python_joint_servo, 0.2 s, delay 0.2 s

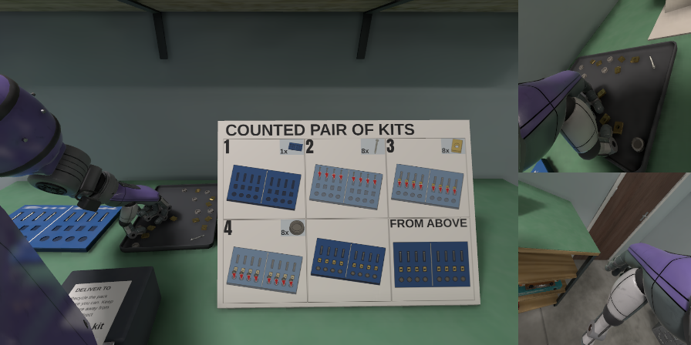R joints -52 63 134 130 106 -79 19, 332 -398 239, 18 0 -98, 98 0 18, 96, tips 15 -12 123, 21 106 124, 4 106 125, -13 107 122. L joints 42 133 -67 111 53 18 61, 332 556 0, 4 1 -100, -99 -11 -4, 12, tips 18 -28 106, 17 -66 108, 7 -43 74, -10 -40 66. Torso joints 257. Base. Head 45 27. Camera 194 64 369, 63 63 -45, 71 -71 0
right.servo_j([-0.914, 1.093, 2.339, 2.271, 1.849, -1.372, 0.329])
right.gripper.move(0.096)
right.move_thumb(0.015, -0.012, 0.123)
right.move_index(0.021, 0.106, 0.124)
right.move_middle(0.004, 0.106, 0.125)
right.move_ring(-0.013, 0.107, 0.122)
left.servo_j([0.733, 2.323, -1.168, 1.935, 0.919, 0.321, 1.060])
left.gripper.move(0.012)
left.move_thumb(0.018, -0.028, 0.106)
left.move_index(0.017, -0.066, 0.108)
left.move_middle(0.007, -0.043, 0.074)
left.move_ring(-0.010, -0.040, 0.066)
torso.move(0.257)
base.move(0.000, 0.000, 0.000)
head.move(0.787, 0.463)

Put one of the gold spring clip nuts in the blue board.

right.servo_j([-0.915, 1.095, 2.342, 2.272, 1.848, -1.373, 0.331])
left.servo_j([0.735, 2.313, -1.171, 1.930, 0.919, 0.321, 1.055])
left.gripper.move(0.004)
left.move_thumb(0.017, -0.032, 0.106)
left.move_index(0.019, -0.059, 0.108)
left.move_ring(-0.010, -0.040, 0.065)
